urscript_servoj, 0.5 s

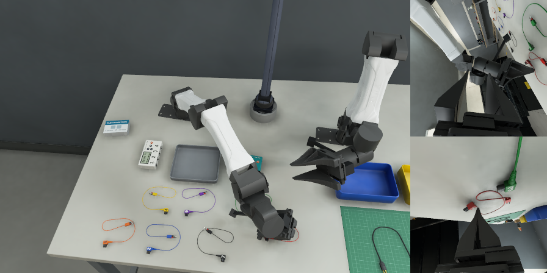R joints 39 60 44 46 61 -36, 481 113 13, 4 65 -76, -99 11 4, 0. L joints 4 -15 162 -58 42 58, 343 128 165, 61 -79 0, 42 32 -85, 40. Camera 848 53 919, -59 -21 -78, -25 97 -6
servoj([0.6766, 1.0488, 0.7651, 0.8099, 1.0710, -0.6363]) # right
rq_move(255) # right
servoj([0.0704, -0.2638, 2.8318, -1.0040, 0.7294, 1.0165]) # left
rq_move(118) # left

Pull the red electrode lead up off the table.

servoj([0.6902, 1.0483, 0.7267, 0.8422, 1.0830, -0.6011]) # right
servoj([0.1198, -0.2136, 2.8003, -1.0122, 0.7647, 1.0165]) # left
